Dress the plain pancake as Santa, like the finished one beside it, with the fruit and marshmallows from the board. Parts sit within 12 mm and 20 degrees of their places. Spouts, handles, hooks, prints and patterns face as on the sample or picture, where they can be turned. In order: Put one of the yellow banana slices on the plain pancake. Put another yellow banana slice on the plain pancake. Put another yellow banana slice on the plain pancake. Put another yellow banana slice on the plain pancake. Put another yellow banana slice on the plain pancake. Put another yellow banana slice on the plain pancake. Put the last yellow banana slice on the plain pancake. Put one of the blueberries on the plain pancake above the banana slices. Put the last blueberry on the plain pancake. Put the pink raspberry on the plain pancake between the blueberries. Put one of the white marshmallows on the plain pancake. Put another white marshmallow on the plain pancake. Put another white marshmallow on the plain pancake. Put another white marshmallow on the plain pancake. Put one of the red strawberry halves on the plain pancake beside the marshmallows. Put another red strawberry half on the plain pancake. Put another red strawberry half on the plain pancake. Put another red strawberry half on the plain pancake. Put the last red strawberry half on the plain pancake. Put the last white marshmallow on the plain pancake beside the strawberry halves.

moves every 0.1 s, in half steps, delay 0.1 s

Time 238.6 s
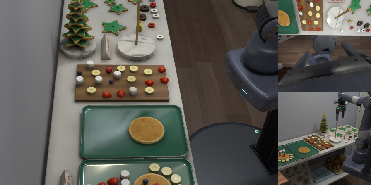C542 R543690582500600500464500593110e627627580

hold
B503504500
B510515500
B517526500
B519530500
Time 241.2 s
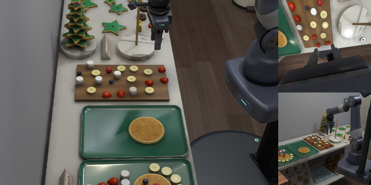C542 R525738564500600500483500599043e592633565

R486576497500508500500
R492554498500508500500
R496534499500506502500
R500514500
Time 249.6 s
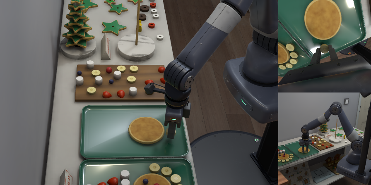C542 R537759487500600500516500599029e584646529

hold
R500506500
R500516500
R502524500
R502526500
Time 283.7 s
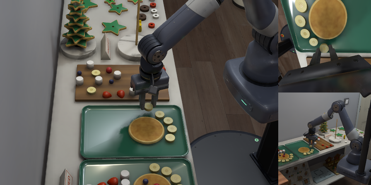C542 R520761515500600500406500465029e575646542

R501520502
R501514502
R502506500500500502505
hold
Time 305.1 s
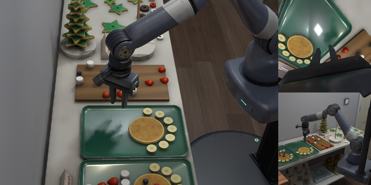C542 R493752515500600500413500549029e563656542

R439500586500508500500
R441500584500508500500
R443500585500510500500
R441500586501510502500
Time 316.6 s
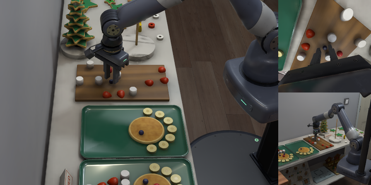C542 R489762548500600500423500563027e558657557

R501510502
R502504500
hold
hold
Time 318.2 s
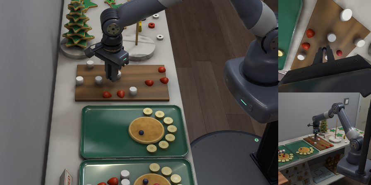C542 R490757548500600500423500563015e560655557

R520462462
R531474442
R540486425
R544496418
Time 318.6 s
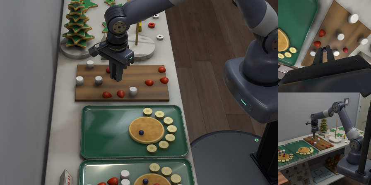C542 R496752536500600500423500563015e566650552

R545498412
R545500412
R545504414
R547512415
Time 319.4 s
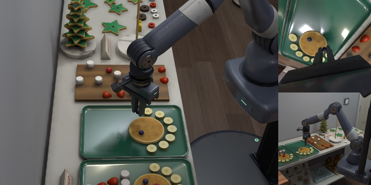C542 R513756501500600500423500563015e573650536

R509506488
hold
R501498502
hold
hold
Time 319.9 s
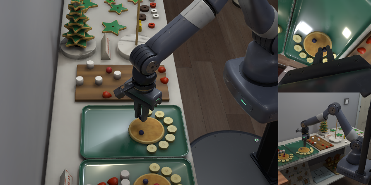C542 R514757499500600500423500563015e573650535

hold
hold
R501500502
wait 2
R500498502
hold
R501504502
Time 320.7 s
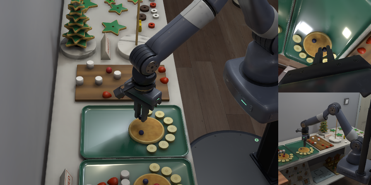C542 R514757499500600500423500563015e573650535

R501514502
R501520502
R501520502
R501516502
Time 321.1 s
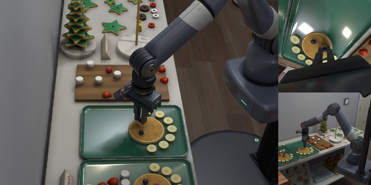C542 R514761500500600500423500563015e571652534

R501510502
R501504502500500502508
hold
hold
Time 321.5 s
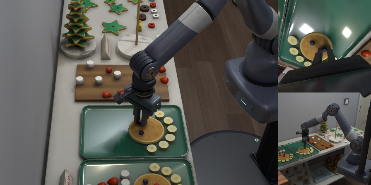C542 R514763500500600500423500563023e571652534

hold
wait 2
R500482500
R500464502
R498454510
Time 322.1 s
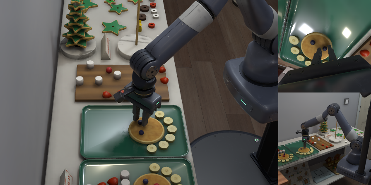C542 R514759500499600500423500563023e572651535

R492454523500500500507
R484462546
R475474566
R467488582
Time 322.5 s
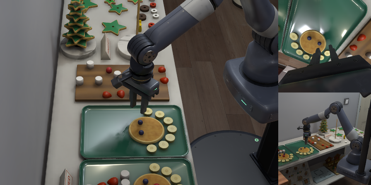C542 R510751509500600500423500563030e574647540

R462496593
R461498597
R461500597500500500500
R461500595
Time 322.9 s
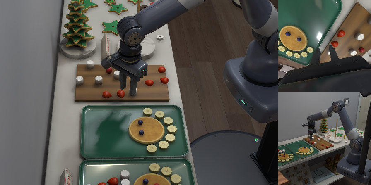C542 R501751529500600500423500563030e569648550

R463500596
R463506598
R461514595
R463518588
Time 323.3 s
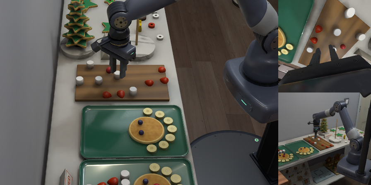C542 R492752550500600500423500563030e564651559

R471518575
R480514555
R487512536
R496508516500500500500
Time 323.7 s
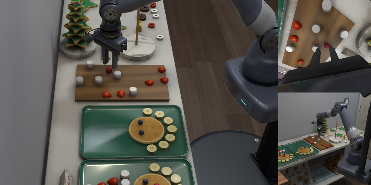C542 R487756563500600500423500563030e559655565

hold
R502498500
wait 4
R502498499
hold
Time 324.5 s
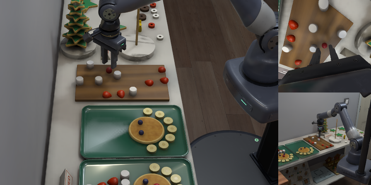C542 R487756563500600500423500563030e559655565

hold
hold
R502510500
R501522502
R501526502
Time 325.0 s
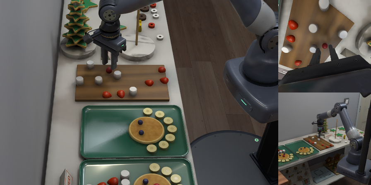C542 R487759563500600500423500563030e558656565

R502524500
R502518500
R502510500
R502504500
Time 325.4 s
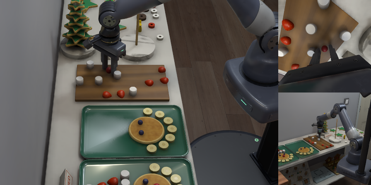C542 R487763563500600500423500563030e556658565

hold
hold
R502498500500500500489
hold
hold
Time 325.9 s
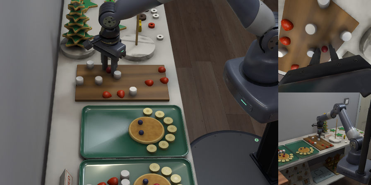C542 R487763563500600500423500563025e556658565

hold
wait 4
R502480500
R502462500
R504454493
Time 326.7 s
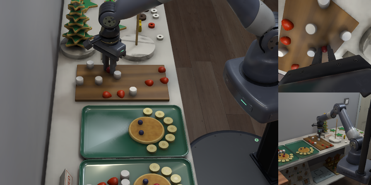C542 R487761563500600500423500563020e558656565

R509454482
R520462462
R531474442
R540486424
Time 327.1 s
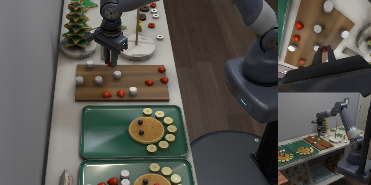C542 R490752557500600500423500563020e563651561

R545494414
R546498410
R545498412
R545498414
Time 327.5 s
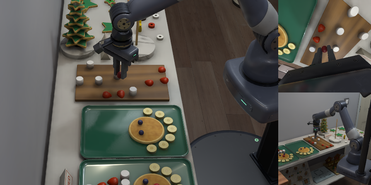C542 R499751538500600500423500563020e569647553

R545498412
R545498414
R547500413
R547506413
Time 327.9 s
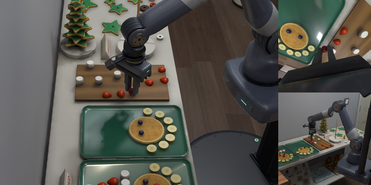C542 R509751519500600500423500563020e574646544

R544512416
R541516422500500500500
R536516431
R525516451
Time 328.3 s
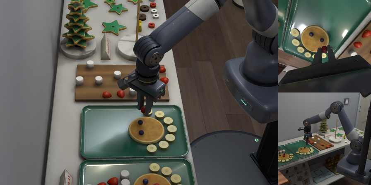C542 R518754500500600500423500563020e577647535

R516512471
R509506488
hold
hold
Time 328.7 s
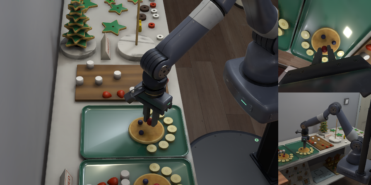C542 R522757494500600500423500563020e577648533

hold
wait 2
R499498504
hold
hold
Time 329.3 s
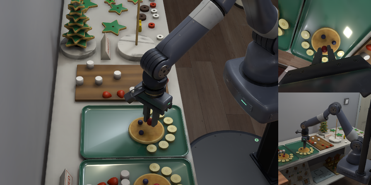C542 R521757495500600500423500563020e577648533

hold
R502510500
R502520500
R501522502
R501518502
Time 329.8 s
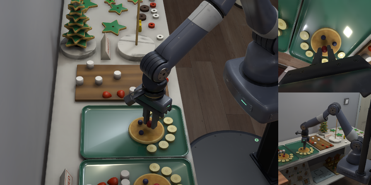C542 R521760494500600500423500563020e575650532

R501514502
R502508500500500500508
R501502502
hold
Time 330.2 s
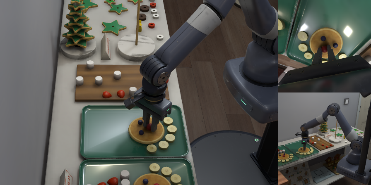C542 R521763494500600500423500563028e575651531

hold
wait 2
R502482500
R501464502
R498454510
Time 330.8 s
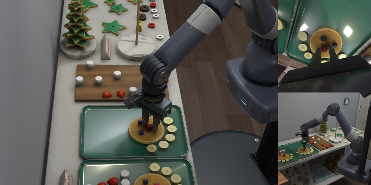C542 R521760495500600500423500563028e576649532

R495454521500500500505
R487462542
R482474563
R476488578
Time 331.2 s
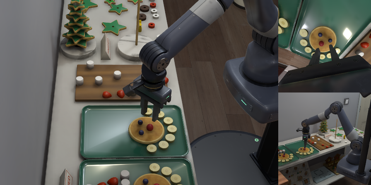C542 R519751501500600500423500563033e578645539

R471496588
R470506593
R473512590
R474516584
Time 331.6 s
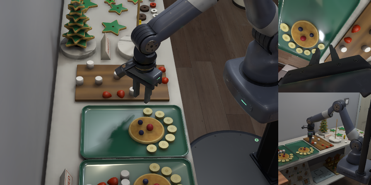C542 R513752520500600500423500563033e575644547

R479516575
R484516554
R492512533
R496506516
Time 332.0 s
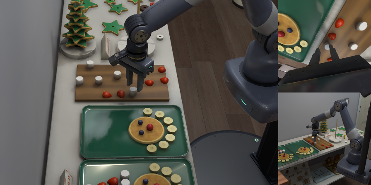C542 R508755534500600500423500563033e572645552

hold
hold
hold
hold
hold
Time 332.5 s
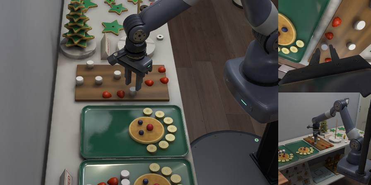C542 R508756535500600500423500563033e572646552

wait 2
R502510500
R502522500
R502526500
R501522502
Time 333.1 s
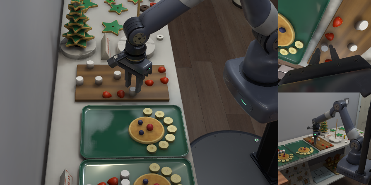C542 R508760535500600500423500563033e570647551

R501516502
R502510500
hold
hold
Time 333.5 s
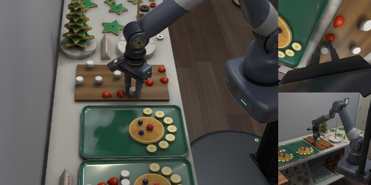C542 R508762535500600500423500563033e569648551

R501498502498500500490
hold
hold
hold
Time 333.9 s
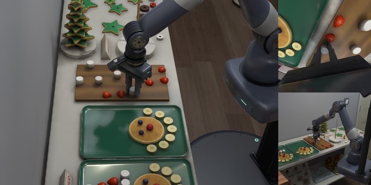C542 R508762535500600500423501563024e569648551

hold
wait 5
R500482500
R500464500
R500454492
